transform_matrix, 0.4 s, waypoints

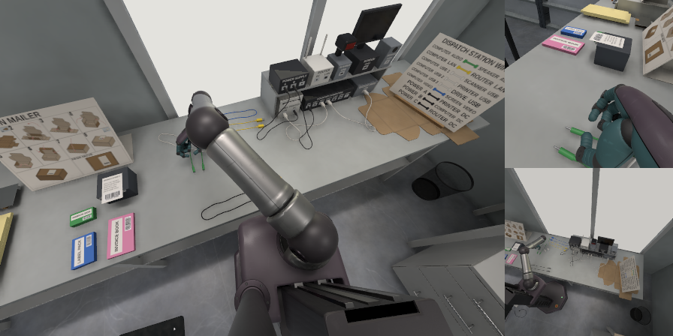R 468 360 79, -47 -13 -87, -26 97 -1, 8, tips 18 30 106, 18 64 108, 6 43 74, -10 40 66, -21 39 60. Base. Head -6 61. Camera 8 149 753, 48 -6 -87, -11 -99 0
matrix: -0.844 -0.256 -0.470 0.468 -0.221 0.967 -0.130 0.360 0.488 -0.006 -0.873 0.079; gripper: 0.008; thumb: 0.018 0.030 0.106; index: 0.018 0.064 0.108; middle: 0.006 0.043 0.074; ring: -0.010 0.040 0.066; little: -0.021 0.039 0.060
base: 0.000 0.000 0.000
head: -0.111 1.061

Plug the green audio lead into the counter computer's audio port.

matrix: -0.847 -0.251 -0.468 0.474 -0.219 0.968 -0.122 0.382 0.484 -0.001 -0.875 0.038; thumb: 0.017 0.030 0.106; index: 0.017 0.064 0.108; middle: 0.006 0.044 0.075; ring: -0.010 0.040 0.067
